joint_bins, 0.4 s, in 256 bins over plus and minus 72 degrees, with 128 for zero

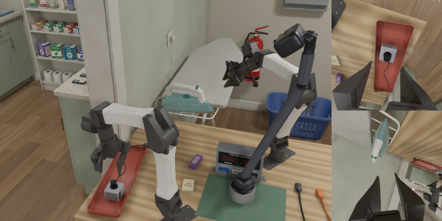R joints -11 -19 106 47 52 -64, 397 -290 257, 68 49 -54, -73 50 -47, 40. L joints -21 2 98 81 83 -73, 299 413 138, 3 -12 -99, 79 61 -5, 75. Camera -627 822 993, 69 -51 -51, -60 -80 -2

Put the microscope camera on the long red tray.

done
